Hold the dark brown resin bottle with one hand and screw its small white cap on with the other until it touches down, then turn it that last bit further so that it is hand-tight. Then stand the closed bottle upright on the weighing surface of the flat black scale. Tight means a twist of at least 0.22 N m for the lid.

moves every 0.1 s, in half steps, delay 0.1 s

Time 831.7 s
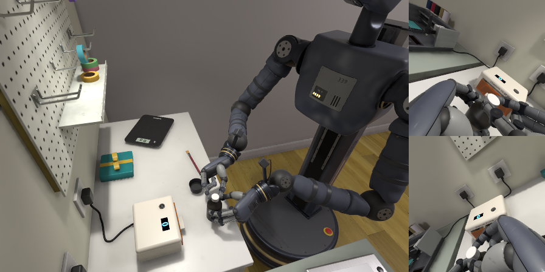C539 R513647357508531405400500492007t514531624i516561626m507545562r489543556l478542551e550650481 L514659354414544526529500596040t515480624i524425626m506425626r490457556l478458551e641655355

R498500498500502502500
hold
hold
Rt506529488i506471486
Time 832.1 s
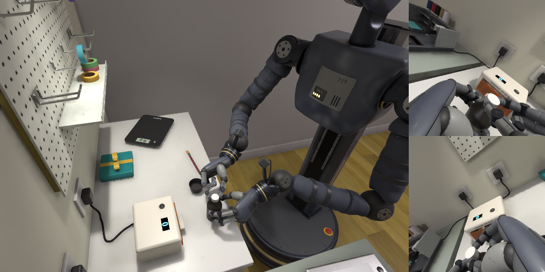C539 R513647357507531405400500493007t514531624i515561626m507545562r489543556l478542551e550650480 L514659354414544526529500596040t515480624i524425626m506425626r490457556l478458551e641655355

Rt502510497i502490497
Rt500499500i500501500
Rt500498500i500502500 Lt503471491i498517495
Rt500497500i499503500
Rt500497500i499504500
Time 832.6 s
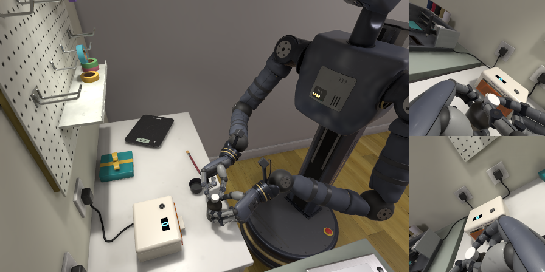C539 R513647357507531405400499493010t514528624i515563626m507545562r489543556l478542551e550650480 L514659354414544526529500596040t515480624i524425626m506425626r490457556l478458551e641655355

Rt501496500i500505500m500499505r500498504l500498504
Rm500499504r500499504l500499503
Rm500499508r500498507l501498506
Rt501501500m500500504l500500503
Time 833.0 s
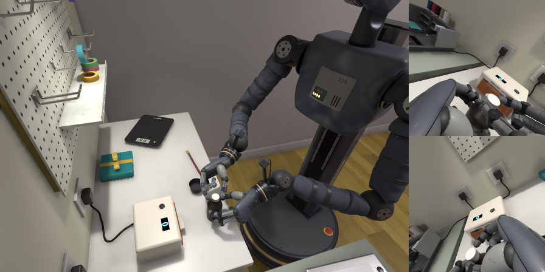C539 R513647356507531405400499493017t514524624i515568626m507544566r490541559l478541554e550650480 L514659354414544526529500596040t515481624i523426625m506425625r490457556l478458551e641655355

Rr500500504l500500503
Rm500500502r500500502l500500502
R500500500500498500500r500500502
R500500498498490500500m500500502
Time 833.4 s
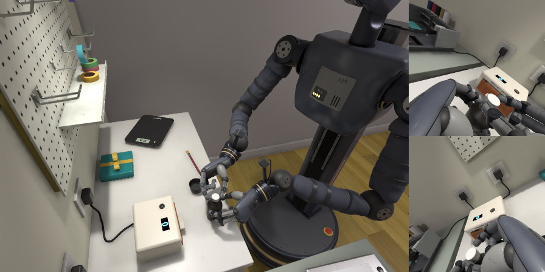C539 R513647356507531405400499493016t515525624i515569626m507543570r490541564l478540558e550650480 L514659354414544526529500596040t515481624i523426625m506426625r490457556l478458551e641655355

R498502498496480499500m500500502r500500502l501500501
R496502499496474497500m500500502 Lt501469491i499516497m500516495
R494502501496476497500m500500502
R496500501496486499500l500499501
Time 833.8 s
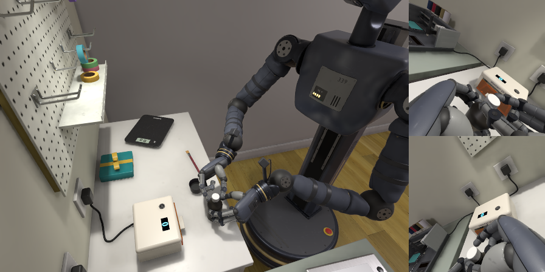C539 R513647356519529406402500480016t515525624i515569626m507543572r490540566l478540559e543646483 L514659354414544526529500596040t515481624i523426625m506426625r490457556l478458551e641655355

R498500500
R500500498500498500500
Rl501500500
hold
